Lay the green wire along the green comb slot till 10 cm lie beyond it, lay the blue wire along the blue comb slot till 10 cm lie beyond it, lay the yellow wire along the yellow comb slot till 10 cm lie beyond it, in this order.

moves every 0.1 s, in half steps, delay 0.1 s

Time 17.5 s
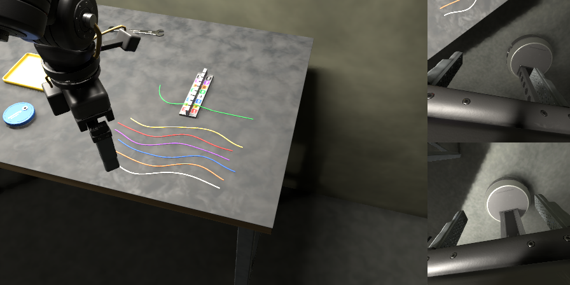C551 R535629262500600500548500412110e541548200 L455626352500600500548500412110e394546340

hold
R500504500 L500504500
R500514500e500516500 L500514500e500516500
R500530500e500532500 L500530500e500532500
R500546500e500546500 L500546500e500546500
R500556500e504552501 L500556500e501550504
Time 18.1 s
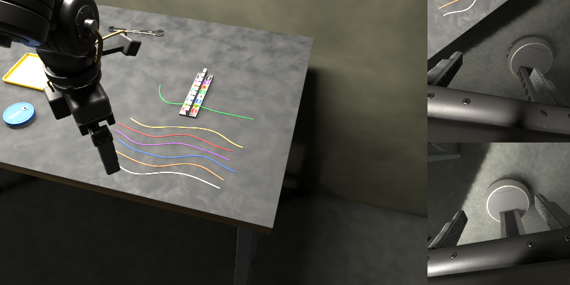C551 R534632262500600500548500412110e541551200 L455629352500600500548500412110e394549340

R501558498e504552501 L501558498e501552504
R500550500e502548501 L501550498e499548502
R500544500e500546500 L500544500e500546500
R500546500e500546500 L500546500e500546500
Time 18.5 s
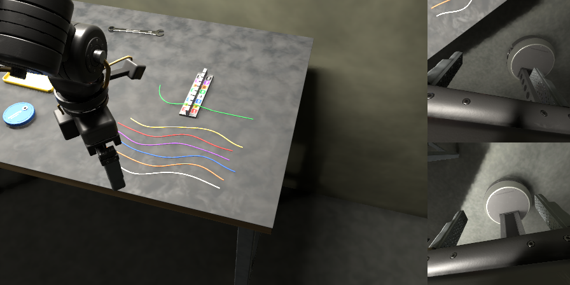C551 R535643262500600500548500412110e542561200 L455639352500600500548500412110e394558340

R501546498e500546500 L500546500e500546500
R500544500e500544500 L500544500e500546500
R500544500e500544500 L500542500e498544499
R500544500e500544500 L500542500e498544499
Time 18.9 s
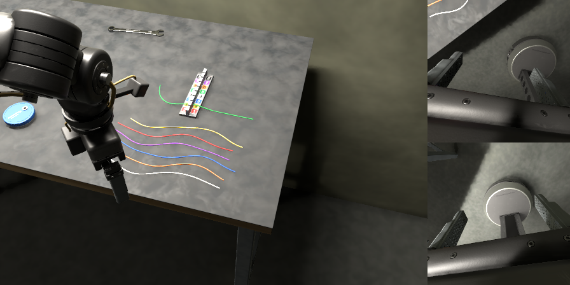C551 R535651262500600500548500412110e542569200 L455648352500600500548500412110e394567340

R501538498e497540497 L500538500e499540496
R500526500e495532497 L500526500e500534494
Le500518494
L499502498
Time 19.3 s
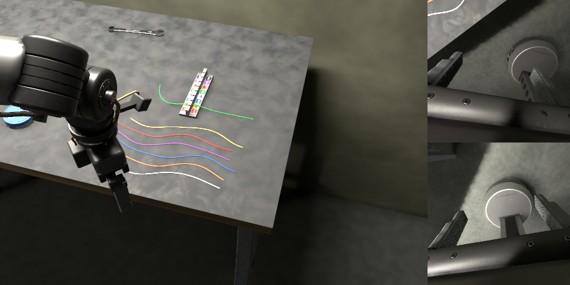C551 R535659262500600500548500412110e541577200 L455656352500600500548500412110e394575340

hold
hold
hold
L512510540502510501460
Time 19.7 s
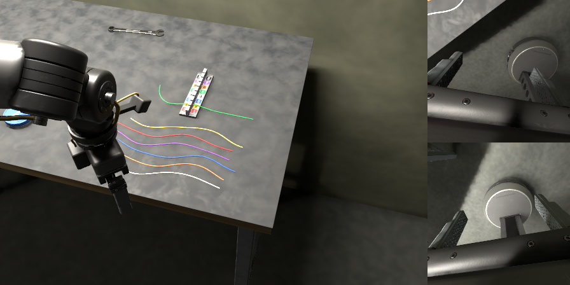C551 R535659262500600500548500412110e541578200 L455656352500600500548500412110e394576339

L521518580506522502460
L528524607507528504460
L529526611507528504460
L527526610510528503460
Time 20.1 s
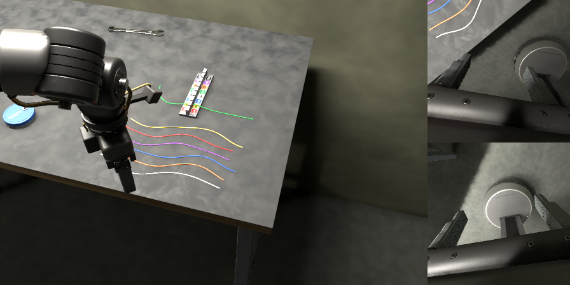C551 R535659262500600500548500412110e541578200 L458658364499600502538502407079e401576342

R499500498 L528524608510530501460
L526522608510530501463
L528524608510528501500
L529524611510528501500
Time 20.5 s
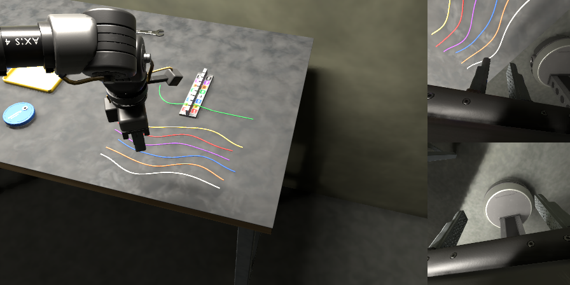C551 R534659262500600500548500412110e541578200 L463663385498600507519507402021e413578346

L529524611510528501500
L529524611509530498500
L528524607509530498500
L528524608511530499500
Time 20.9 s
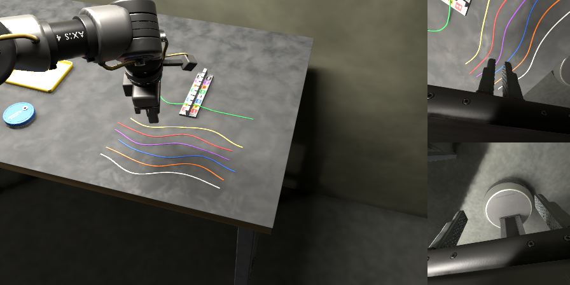C551 R535659262500600500548500412110e541578199 L468668406500599512501512401013e426584350

L528524608511528499500
L528524608511528499500
L527522604509528498500
L517514569507518498500
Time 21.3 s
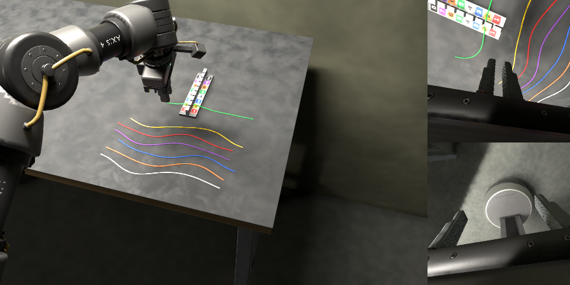C551 R534659262500600500548500412110e541578199 L473673427503598518482518403013e441596355

L508506531
L501498504502502499500
hold
hold
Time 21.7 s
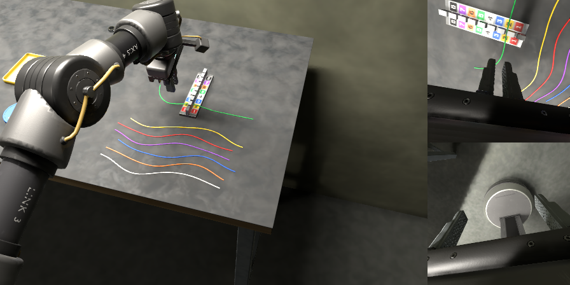C551 R534659262500600500548500412110e541578200 L475675436505598520474520406013e447605357

L506544502496494501500
L510582501489490501500
L508586502
L505556503496496501500
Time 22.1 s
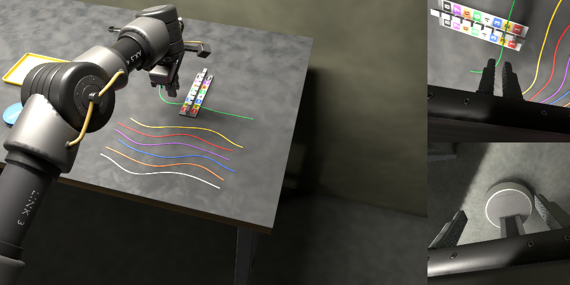C551 R534659261500600500548500412110e541578199 L476681435504598517477518404013e449610358

L501530502
L502516501500500500487
L502510501
L501508502e496496501
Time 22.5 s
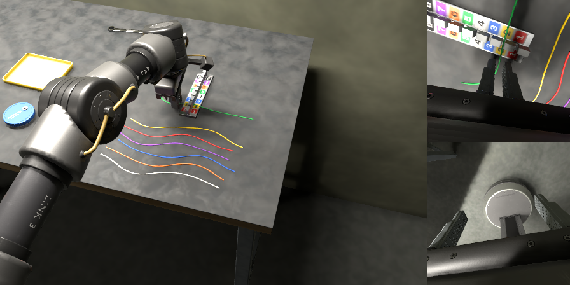C551 R534659262500600500548500412110e541578200 L476690436503599515478515404013e451617359

Le496490499
hold
hold
hold
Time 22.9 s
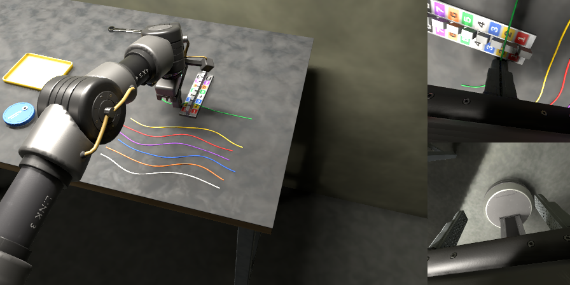C551 R534659262500600500548500412110e541578200 L476691436503599515478515404001e450616359

hold
hold
hold
L501484498502500499500
L505470497504500499500
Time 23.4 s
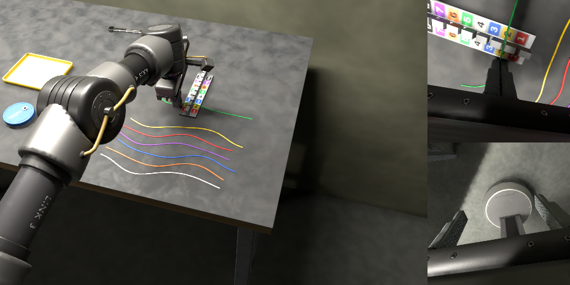C551 R534659262500600500548500412110e541578200 L477691436503599515478515404001e450616359

L507458496506500500500
L512458495506502500500
L523464498511502497500
L536470503516504496500
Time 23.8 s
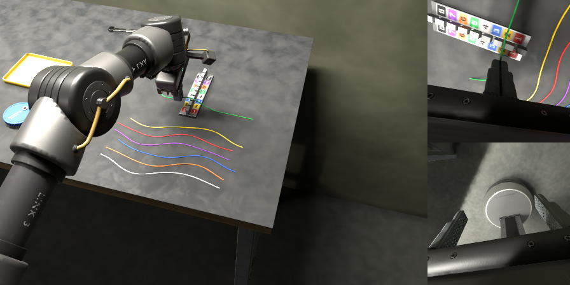C551 R534659262500600500548500412110e541578200 L478683436504598519478520405001e449610358

L546478514520504493500
L545482526522504493500
L537492541525504492500
L530496553525506492500
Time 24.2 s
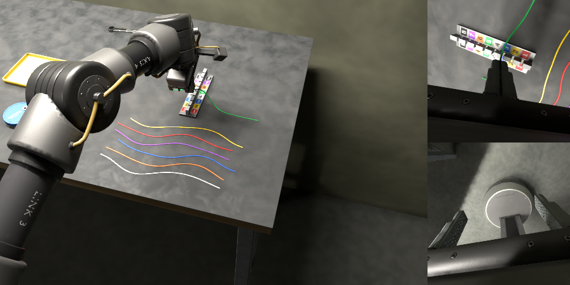C551 R534659262500600500548500412110e541578200 L486679439509594532476533409001e450606356

L524500560525504492500
L522500557524504494500
L515500537518502496500
L506498516509502498500
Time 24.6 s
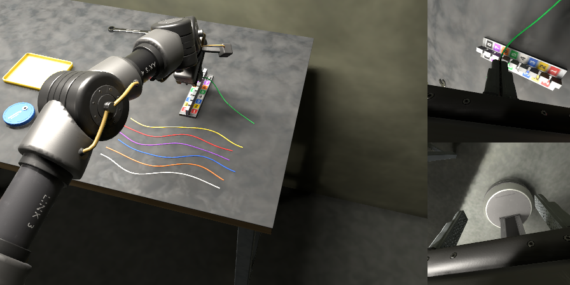C551 R534659262500600500548500412110e541578200 L491679450513588546475548416001e452612357

hold
hold
hold
L496508501
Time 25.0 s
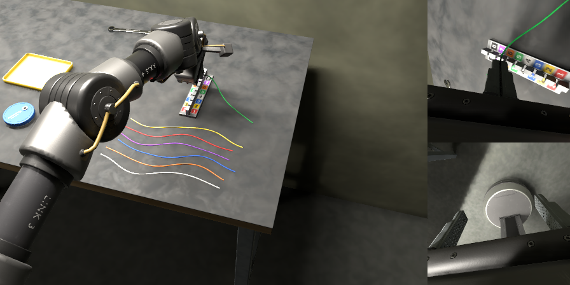C551 R534659262500600500548500412110e541578200 L491679451514587548475550417001e452613358

L489514503
L480518507
L473518507
L473520507
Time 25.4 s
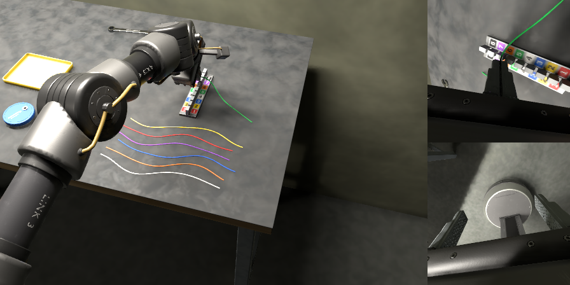C551 R535659262500600500548500412110e541578200 L489682452514587548475550417001e451614358

L481520503
L482520499
L477520494
L465514491
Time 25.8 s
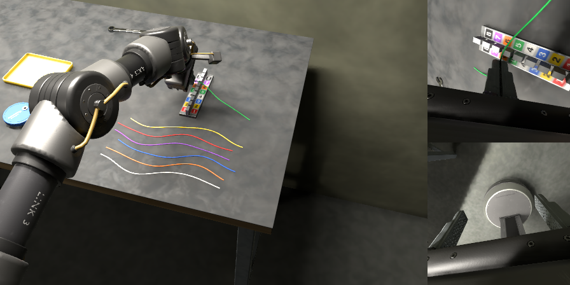C551 R535659262500600500548500412110e541578200 L484686452514587548475550417001e448614360

L457510491
L455506497
L460506504
L471504507
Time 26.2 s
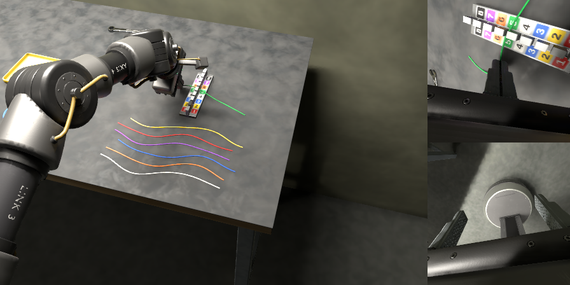C551 R534659262500600500548500412110e541578200 L477688451514587548475550417001e440611361

L482502506500500500511
L493500502
hold
hold
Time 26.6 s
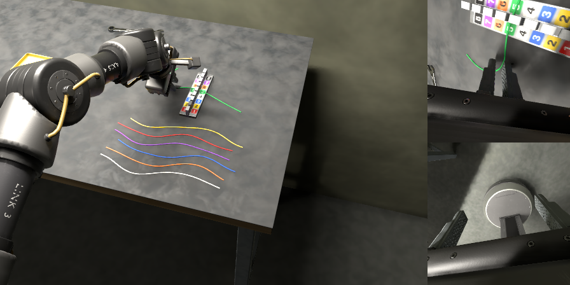C551 R534659262500600500548500412110e541578200 L473689452514587548475550417012e437611362

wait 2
L494476484
L488456466
L481450447493502502500
L473464437484504506500
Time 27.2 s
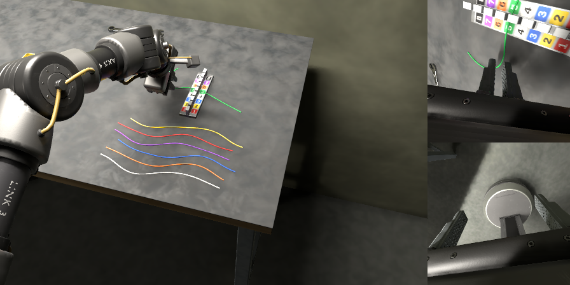C551 R535659262500600500548500412110e541578200 L473685450514587548475550417012e434606360

L465478421477508510500
L458488406470510513500
L453492397467512514500
L451490394467512514500
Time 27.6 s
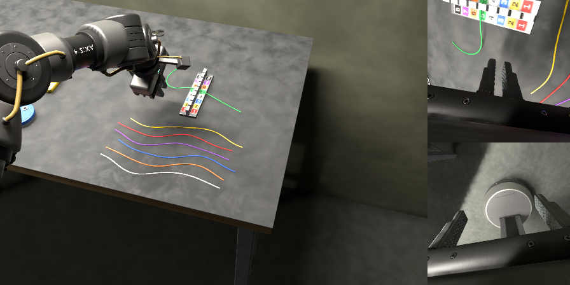C551 R535659262500600500548500412110e541578200 L467680435512593536469538413012e427595357

L452490392467512514500
L453490395467510514500
L453492395465510514500
L455492402467510514500
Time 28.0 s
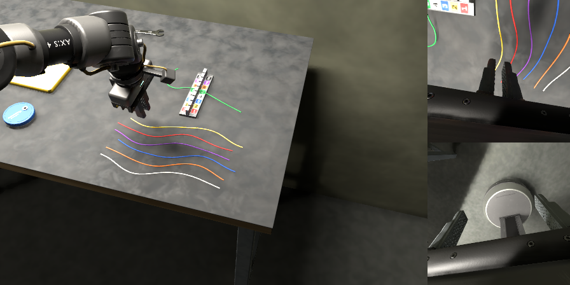C551 R534659262500600500548500412110e541578200 L458678415506599515460516410012e420587352

L470494432479508509500
L486496467488504505500
L496500493
hold
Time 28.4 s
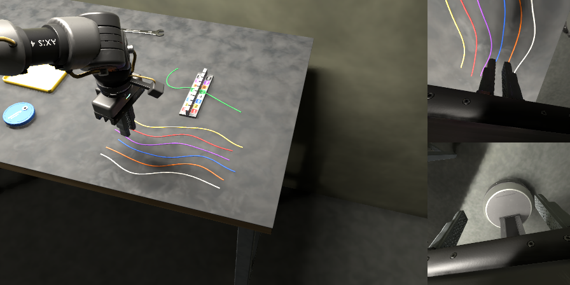C551 R534659262500600500548500412110e541578200 L452676401500600501455501411012e417583349

L500502500500500500500
L501500498
hold
L503520497
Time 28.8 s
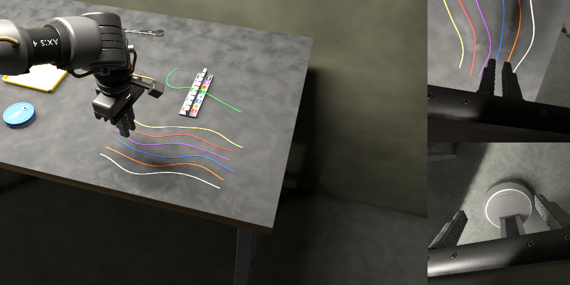C551 R534659262500600500548500412110e541578200 L452677401500600500455500411012e417583350

L508556492500502500500
L510576492
L507564496500502500500
L502542499
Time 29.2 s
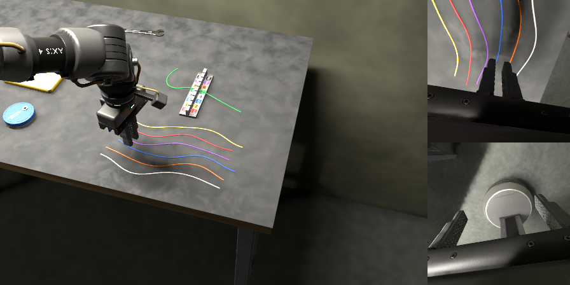C551 R534659262500600500548500412110e541578199 L453685400500600500454500411012e418587352

L499522498
L501514498
L501510498
L500508500
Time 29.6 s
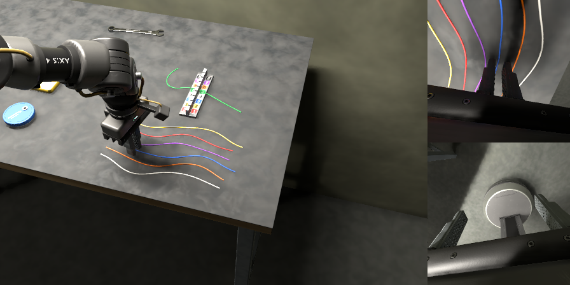C551 R534659262500600500548500412110e541578200 L453691400500600500454500411012e418590354

L500504500
hold
L500504500500500500488
hold
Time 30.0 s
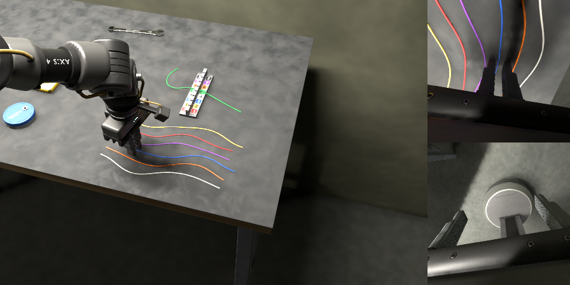C551 R534659262500600500548500412110e541578200 L454692400500600500454500411012e418591355

hold
hold
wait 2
L502490501
L508472500
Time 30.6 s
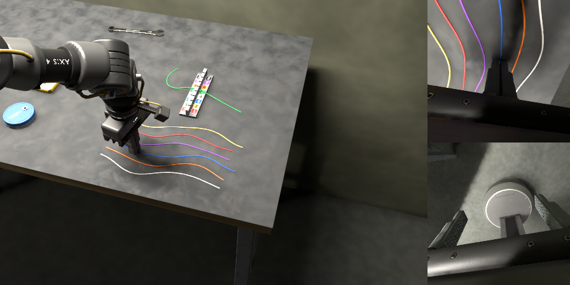C551 R534659262500600500548500412110e541578200 L453692400500600500454500411001e418591355

L527448499507498496500
L547432496515498489500
L564420492521496485500
L574412493523496483500
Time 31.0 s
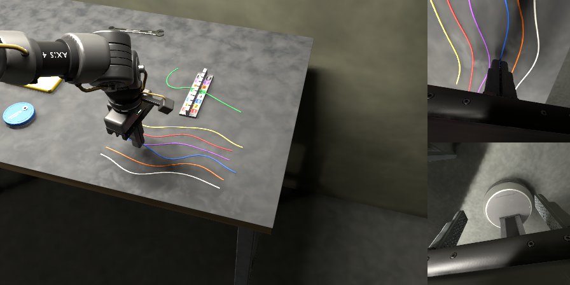C551 R535659262500600500548500412110e541578200 L458684400503600504454505411001e417586352

L583408493523496483500
L584408493525496482500e498468475
L583408493525494482500e496480484
L581408492525494482500e498488491
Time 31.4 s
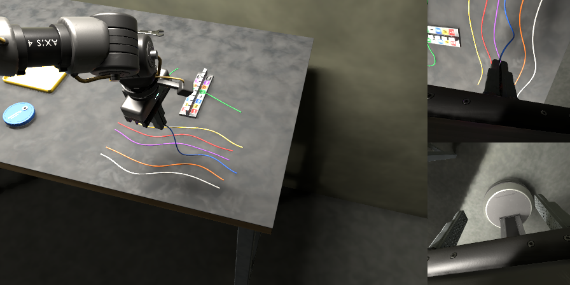C551 R535659262500600500548500412110e541578200 L473667399513597520459524412001e417578346

L582410495525496482500e508492494
L585414499525496482500e518494494
L592424512523496481500e535502499
L596436529523496483500e554510506
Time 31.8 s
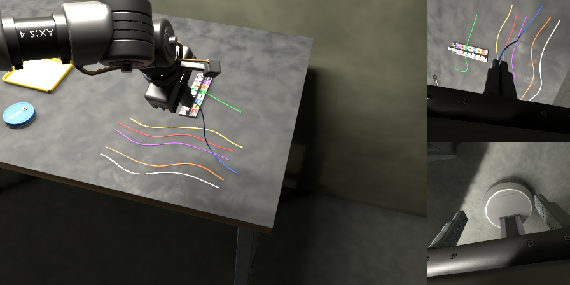C551 R534659262500600500548500412110e541578200 L489649398524590537465544417001e418576344

L597458548518496486500e572520510
L599472563518498488500e586528512
L597488573515498489500e592538512
L596492577515498489500e598540505
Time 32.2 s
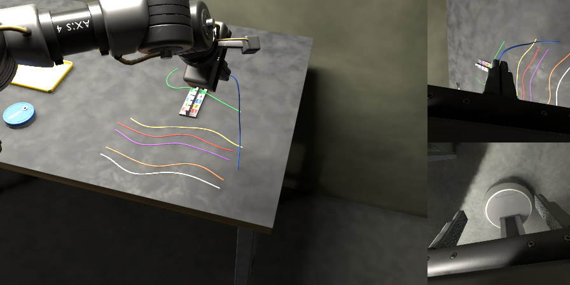C551 R534659262500600500548500412110e541578200 L508639406530582549472557423001e431579346

L593496580515496489500
L584502576515496489500e597554500
L539534564505496497500e563560512
L487570550495496505500
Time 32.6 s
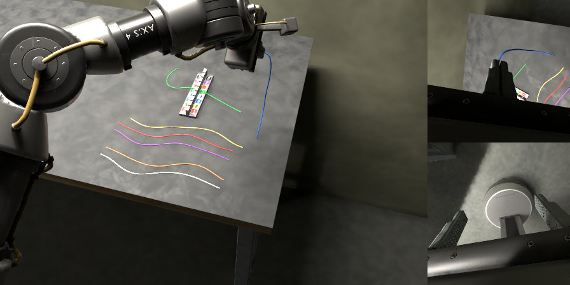C551 R535659262500600500548500412110e541578199 L525638421534575557478565428001e450588346

L447594538487496511500
L431600527482494512500
L428596523482494514500
L424592522479494515500
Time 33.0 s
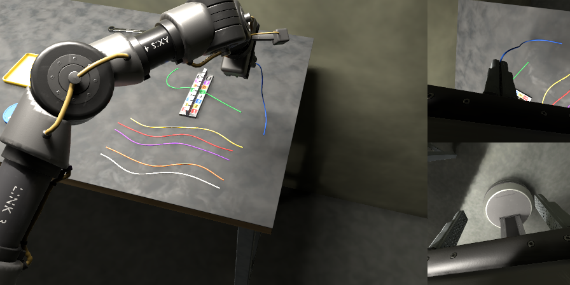C551 R534659262500600500548500412110e541578200 L519654429528580553477559423001e453597351

L417584526479494517500
L408578530475494518500
L403570531475496518500
L406560529475496518500e529560508
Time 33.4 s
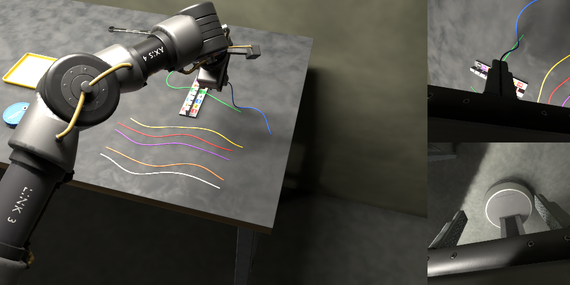C551 R535659262500600500548500412110e541578200 L503671434517590541475544414001e452606355

L437538519482498514500e522540504
L473514507492498506500e513518499
hold
hold
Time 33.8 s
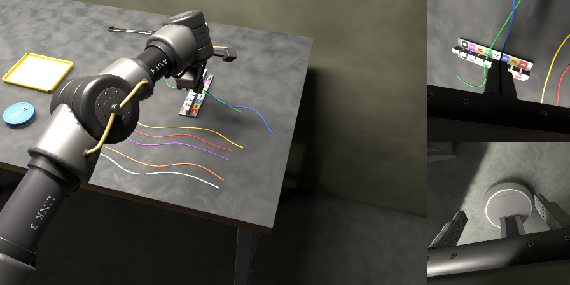C551 R535659262500600500548500412110e541578200 L490679438509595529473531409001e456614356

hold
hold
L484508504
L469514508e468488510
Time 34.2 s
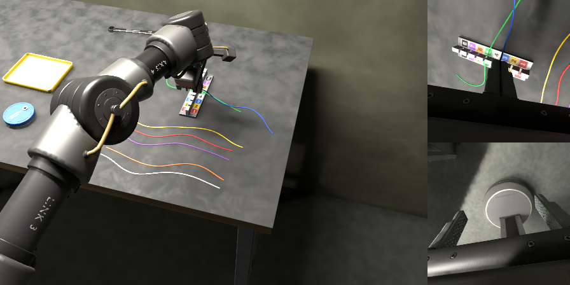C551 R534659262500600500548500412110e541578199 L490679438509595530473531409001e456614356

L460518512
L464518511
L473520507
L482520504
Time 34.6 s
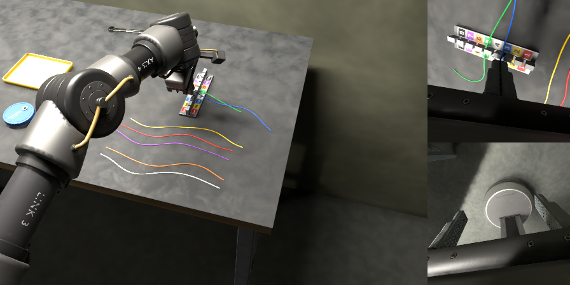C551 R534659262500600500548500412110e541578200 L484683440509595530473531409001e450613358

L484520504
L480518505
L473514507
L466510512
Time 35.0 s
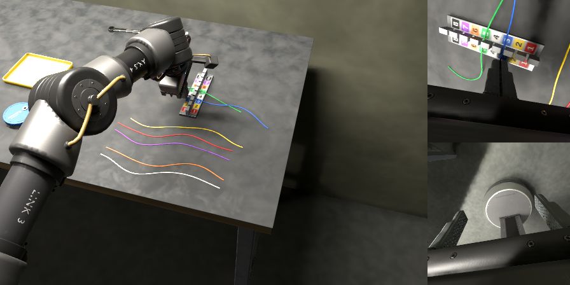C551 R535659262500600500548500412110e541578199 L480686440509595530473531409001e447614360

L464506511
L464506509
L473504507
L482502506500500500511
